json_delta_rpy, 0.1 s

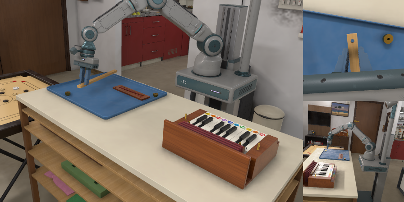R 646 -310 91, 21 4 -98, 25 -97 2, 19. Base. Camera 1388 765 551, -69 -60 -39, -67 74 4

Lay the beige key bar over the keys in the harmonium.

{"arm": {"position": {"x": -1.3, "y": 27.6, "z": 5.8}, "rotation": {"roll": 0.0, "pitch": 0.1, "yaw": 2.7}, "grip": 0.00}}
